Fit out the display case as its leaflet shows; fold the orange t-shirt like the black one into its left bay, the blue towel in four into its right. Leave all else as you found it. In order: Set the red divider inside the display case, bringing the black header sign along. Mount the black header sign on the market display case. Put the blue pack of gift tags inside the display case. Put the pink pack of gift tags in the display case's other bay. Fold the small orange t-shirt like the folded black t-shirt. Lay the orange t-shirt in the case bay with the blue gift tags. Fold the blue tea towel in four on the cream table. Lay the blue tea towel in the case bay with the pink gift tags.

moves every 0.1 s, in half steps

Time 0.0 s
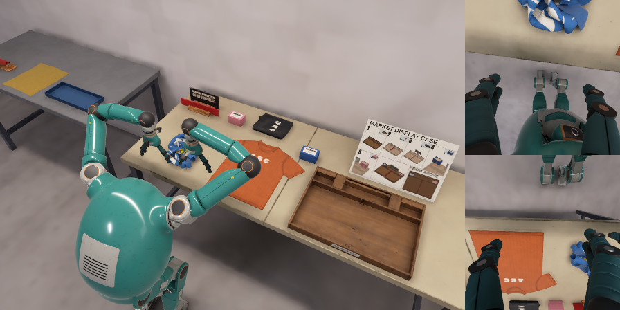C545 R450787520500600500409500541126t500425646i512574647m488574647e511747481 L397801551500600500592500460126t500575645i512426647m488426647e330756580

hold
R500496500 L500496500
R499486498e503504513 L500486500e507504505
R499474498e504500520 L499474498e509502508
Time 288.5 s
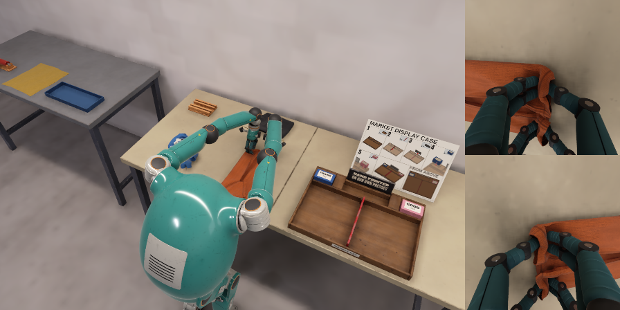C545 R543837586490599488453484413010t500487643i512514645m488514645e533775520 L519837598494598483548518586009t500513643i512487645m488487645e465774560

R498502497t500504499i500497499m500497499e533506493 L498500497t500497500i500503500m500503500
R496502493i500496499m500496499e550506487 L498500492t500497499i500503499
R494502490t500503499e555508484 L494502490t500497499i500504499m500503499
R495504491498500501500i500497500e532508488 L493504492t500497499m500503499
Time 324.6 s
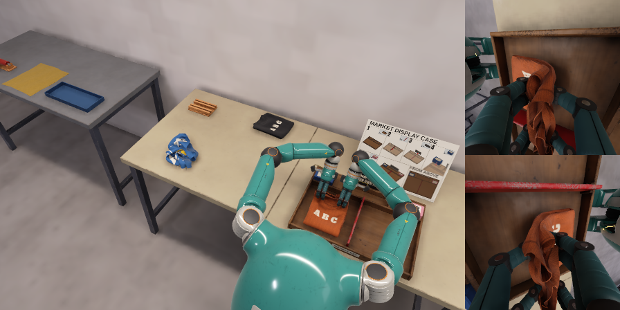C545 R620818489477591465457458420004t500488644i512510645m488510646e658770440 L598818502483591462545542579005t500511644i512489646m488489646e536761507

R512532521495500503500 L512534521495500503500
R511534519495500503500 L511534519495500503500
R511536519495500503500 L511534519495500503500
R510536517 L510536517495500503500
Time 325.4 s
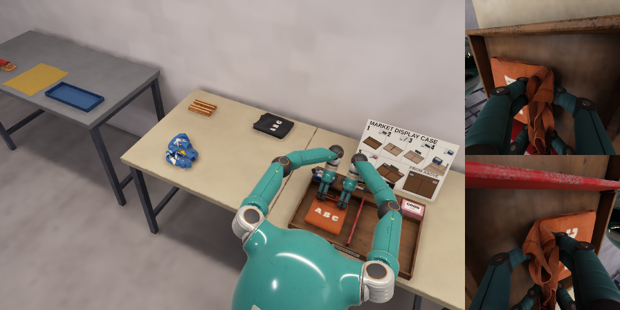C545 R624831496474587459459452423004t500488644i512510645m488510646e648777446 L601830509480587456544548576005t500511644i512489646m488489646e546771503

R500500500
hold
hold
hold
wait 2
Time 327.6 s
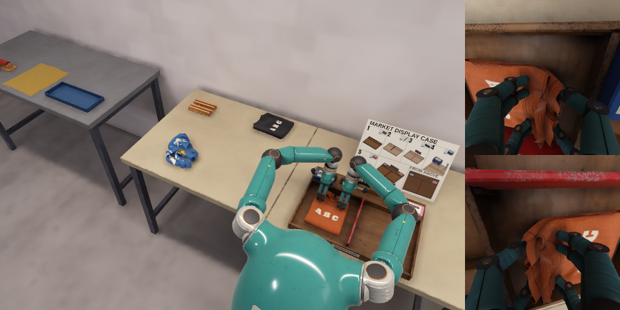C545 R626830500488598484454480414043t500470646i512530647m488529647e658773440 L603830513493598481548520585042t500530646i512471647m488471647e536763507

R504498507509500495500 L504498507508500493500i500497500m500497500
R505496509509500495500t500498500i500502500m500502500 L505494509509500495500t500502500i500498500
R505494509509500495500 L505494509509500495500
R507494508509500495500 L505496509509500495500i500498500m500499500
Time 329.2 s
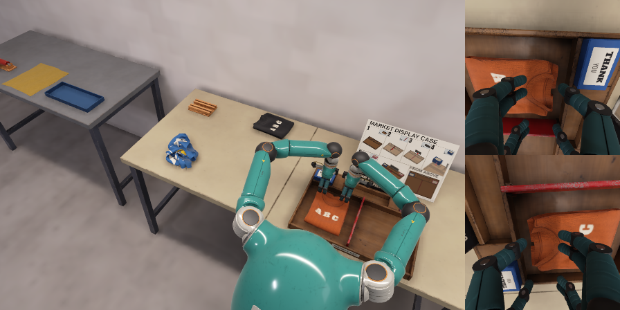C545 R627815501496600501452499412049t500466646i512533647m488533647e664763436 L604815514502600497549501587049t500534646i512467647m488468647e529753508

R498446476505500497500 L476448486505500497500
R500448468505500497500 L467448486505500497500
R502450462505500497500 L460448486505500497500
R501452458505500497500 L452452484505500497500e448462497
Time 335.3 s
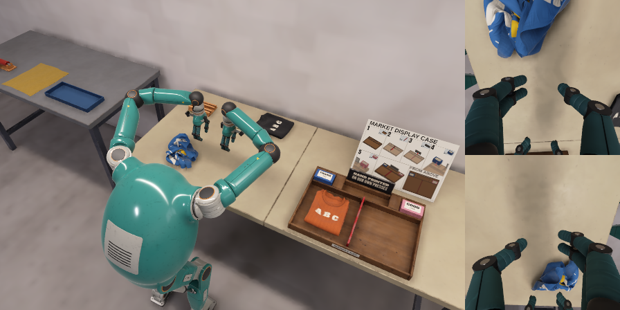C545 R490799570499600506451505413049t500466646i512533647m488533647e531755508 L453799591506600503550494587049t500534646i512467647m488468647e374742590

B500531500
B501530500
B501529500
B501527500
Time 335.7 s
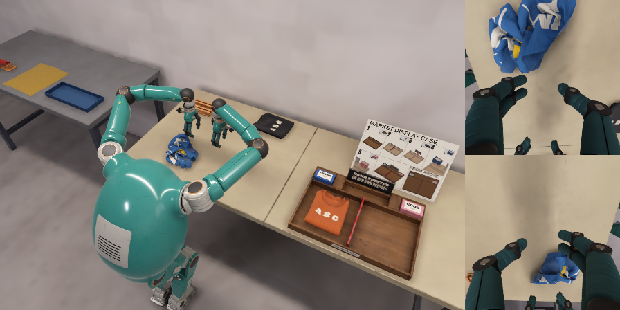C545 R477799578499600506452505413049t500466646i512533647m488533647e520755515 L440799599506600503550494587049t500534646i512467647m488468647e362742597

B501526500
B500525500
B500523499
B501521499
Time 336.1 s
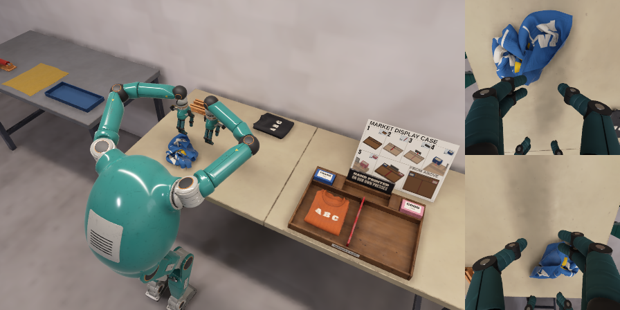C545 R469799582499600506451505413049t500466646i512533647m488533647e511755520 L432799603506600503550495587049t500534646i512467647m488468647e353742603

B501520500
B500519500
B500517500
B500515500
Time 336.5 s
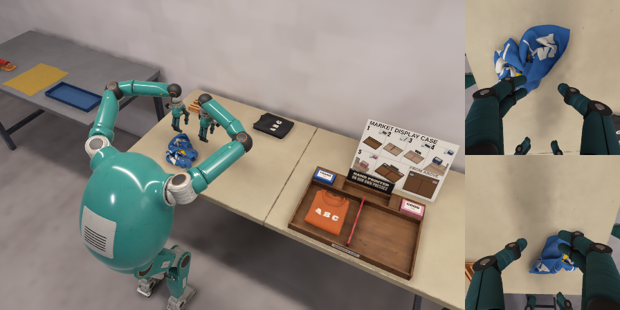C545 R460799587499600506451505413049t500466646i512533647m488533647e504755525 L424799608506600503550494587049t500534646i512467647m488468647e346742607

B501513500
B501511500
B500510500
R500500500 B500508500
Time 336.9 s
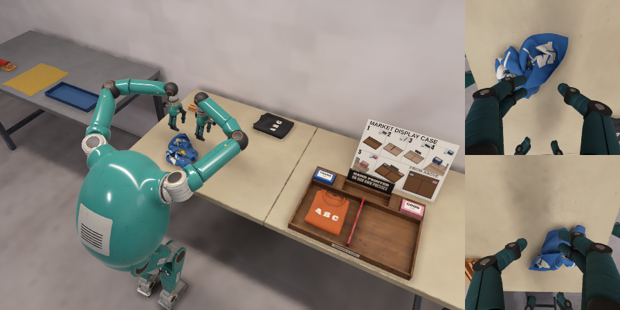C545 R457800590499600506451505413049t500466646i512533647m488533647e499755527 L420799611506600503550495587049t500534646i512467647m488468647e342742610

B500506500
B500505500
hold
hold
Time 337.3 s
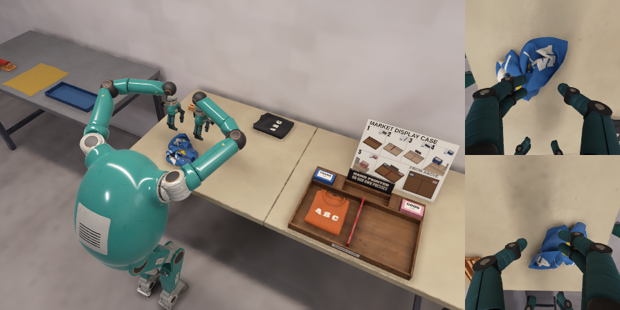C545 R454799591499600506451505413049t500466646i512533647m488533647e497755528 L417799612506600503550494587049t500534646i512467647m488468647e340742611

hold
R502500499500502500500t500501500i500499500m500499500 Lt500498500i500501500m500502500
R496504498500514500500t500502500 L500506507t500498499
R490508494500526500500t500505499i500496499m500496499 L499512514t500494499i500504499m500505499
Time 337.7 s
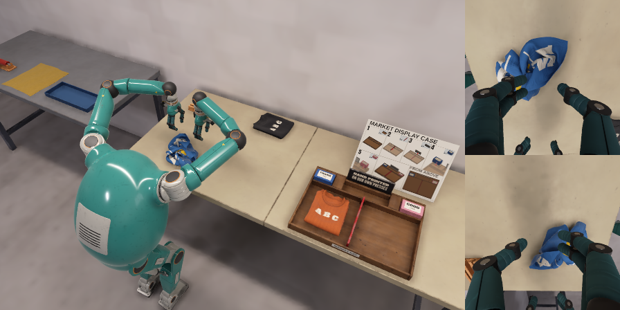C545 R454800591500600506448505415048t500467646i512532647m488532647e497755528 L418800612506600503550494587047t500532646i512468647m488469647e340743611

R489510493498532501500t500501500i500499500m500499500 L498514517498500501500t500499500i500501500m500501500
R489510493498532501500t500505499i500496499m500496499 L500514516t500495499i500504499m500504499
R491510492498534501500t500502500i500497500m500497500 L500514516t500499500i500503500m500501500
R491510492500534500500t500503500 L499514514501500502500t500497500m500503500
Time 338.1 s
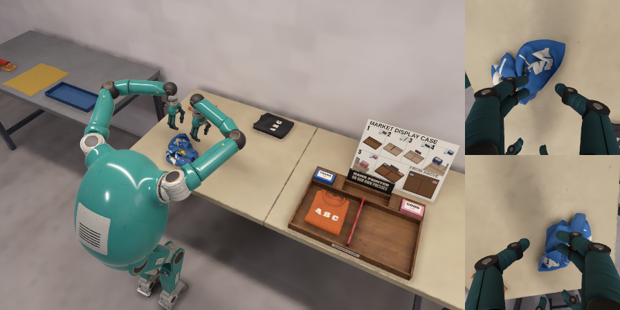C545 R452802589500600505428504430040t500471645i512529646m488529646e497755529 L417803616505600502550495587040t500528645i512471646m488472646e340745611

R489510493501532502500t500500501 L498514517t500501500m500500501
R489510493499532503500 L498514517
R491510492498532501500t500499500e497492502 L500514516498500501500t500501500
R491510492498532501500e497492502 L500514516m500500499
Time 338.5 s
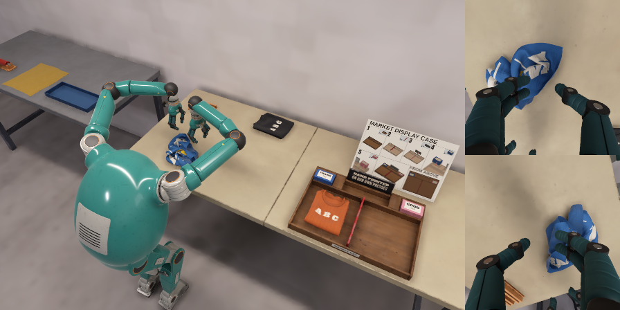C545 R450804587501600505414503450039t500471646i512528646m488528646e497755529 L417806620504600502550496587040t500529645i512472646m488472647e341746612

R489508493498534501500 L499514514
R489510493498534501500 L499514514501500502500
R489510493500532500500 L498514517
R491510492501532502500 L498514517499498503500
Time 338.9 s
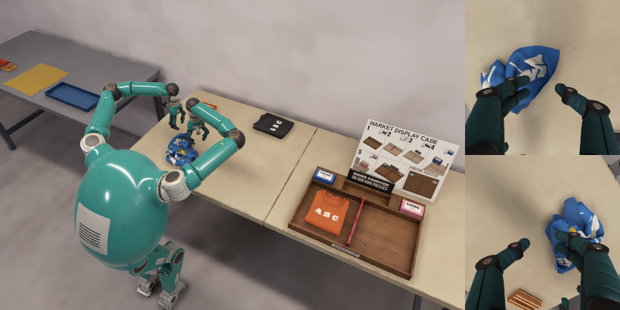C545 R447806586502600504404503473039t500471645i512527646m488528646e496755530 L417809623503600502550497587039t500529645i512472646m488472646e341748612

R491510492499532503500 L498514517
R492510493498532501500 L500512516
R489510493498532501500 L500514516
R489508493498532501500 L500514516
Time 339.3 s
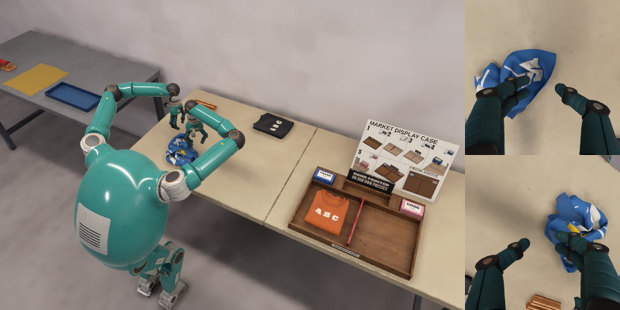C545 R445808584501600503400501497039t500471645i512527646m488528646e496756530 L417812627502600501549498587039t500529645i512472646m488472646e342750613

R489508493498532501500 L499514514498500501500
R489510493500534500500 L500514516
R491510492500534500500e498496501 L498514517
R492510493498532501500e498496501 L498512517501500502500
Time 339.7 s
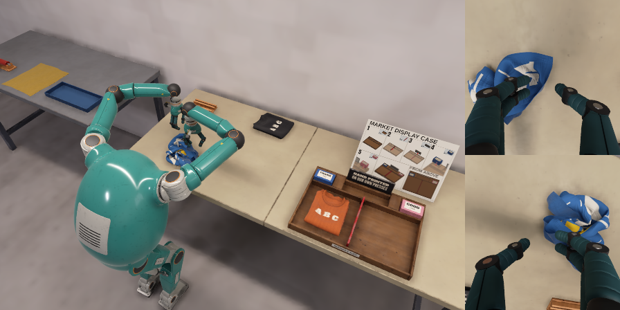C545 R443811582502600502403501522039t500471645i512527646m488528646e496756531 L416815630502600501549499587039t500529645i512472646m488472646e343752613

R490508494499532503500e500500500 L500512516
R491510492499532503500e500500500 L499514514
R491510492500532500500 L500514516498500501500
R489510493500534500500 L500514516
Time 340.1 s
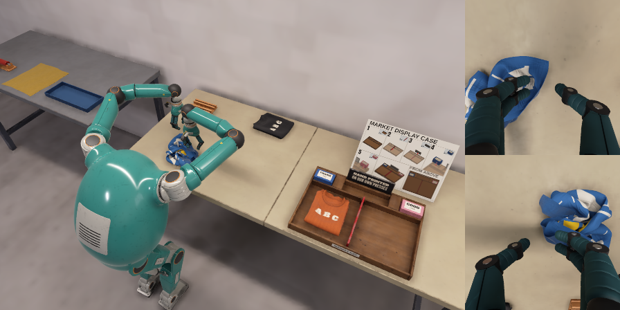C545 R441813580501600501411500545039t500471645i512527646m488528646e495756531 L416818634500600500549500587039t500529645i512472646m488472646e345754613

R489510493498534501500 L500514516
R492510493498530501500 L499514514501498502500
R495506496498518501500 L499508510
L499502503500500500500
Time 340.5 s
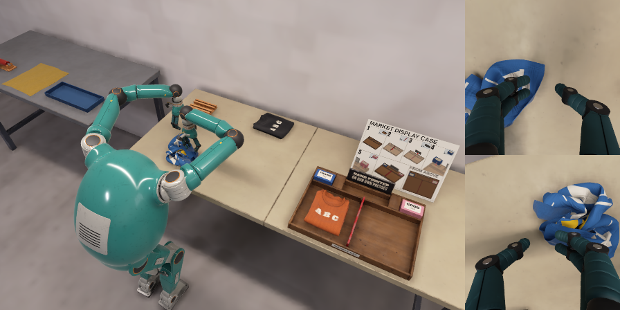C545 R439814579500600500422500563039t500471645i512527646m488528646e495756531 L416820636500600500548500588039t500529645i512472646m488472646e346756613

hold
hold
L500530500497500502500
L499560498495500503500
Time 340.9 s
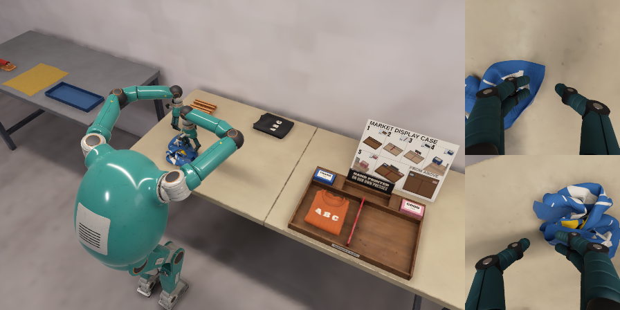C545 R439814579500600500422500563039t500471645i512527646m488528646e495756531 L416823636499600499549501587039t500529645i512472646m488472646e346757614

R500500500 L499564498493500504500
L499550498493500504500
L500538500
L502530499
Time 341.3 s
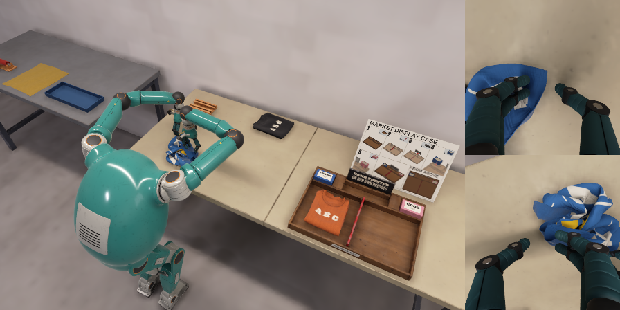C545 R439814579500600500422500563039t500471645i512527646m488528646e495756531 L416834636497600495548506587039t500529645i512472646m488472646e349764614

L500520500
L500514500
L500506500
hold
Lt500501501
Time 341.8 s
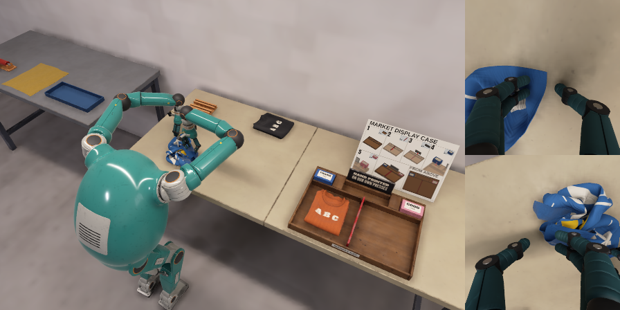C545 R439814579500600500422500563039t500471645i512527646m488528646e495756531 L416837636497600495548506587039t500528645i512472646m488472646e349765614

hold
L499504498t500499501i500502501m500502501
Lt500498500i500502500m500502500
L498504497t500493498i500505499m500505499
L497504495t500489497i500508498m500508498
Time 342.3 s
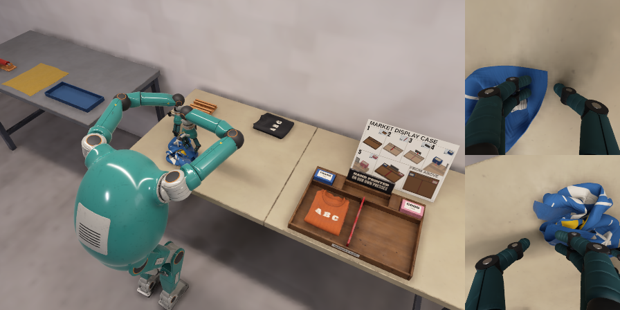C545 R439814579500600500422500563039t500471645i512527646m488528646e495756531 L416837636497600495548505587032t500525644i512476646m488475646e349765614

L497504495497500502500t500492498i500506499m500505499
L497502495t500493499i500506499m500506499
Lt500497500m500503500
L498500497498500501500t500495499i500505499m500505499
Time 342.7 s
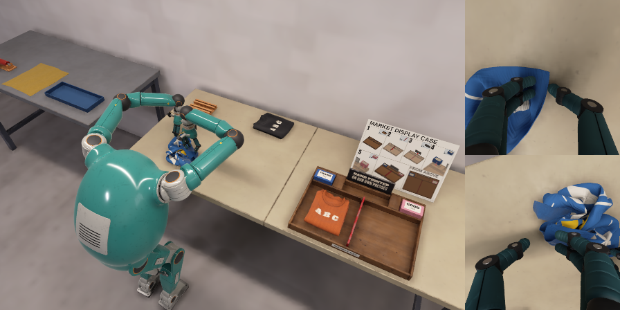C545 R439814579500600500422500563039t500471645i512527646m488528646e495756531 L415838635496600494548507587018t500517643i512482645m488482645e349765614

L498500497t500495499i500505499m500505499
L498500497498500501500t500495499i500505499m500505499
L498500497t500496500m500504500
L498500497498500501500t500497500i500503500m500504500
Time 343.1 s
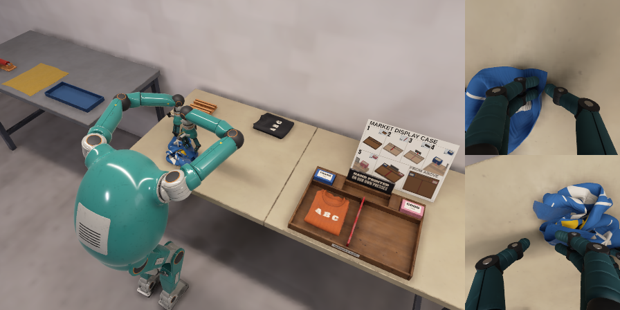C545 R439814579500600500422500563039t500471645i512527646m488528646e495756531 L415838634496600493548508587008t500512642i512487644m488486644e348765614

L498500497t500497500i500503500
L498500497497500502500t500497500i500504500m500503500
L497500495497500502500t500497500m500503500
L496500493493500504500t500497499i500503499m500504499
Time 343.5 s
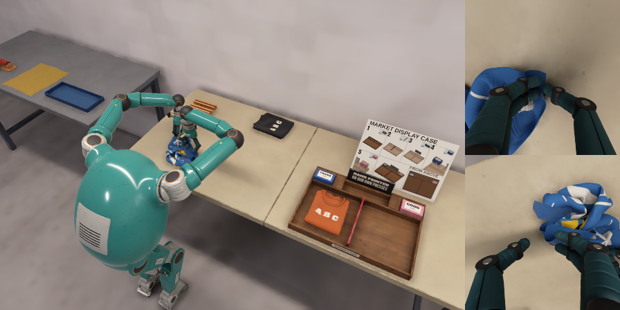C545 R439814579500600500422500563039t500471645i512527646m488528646e495756531 L414838633494599490548511587001t500508642i512491644m488490644e349765614

L494500490490500506500t500496499i500503499
Li500503500m500503500
Lm500502500
Lt500498500i500503500m500502500
L500500500t500497500m500503500
Lm500503499
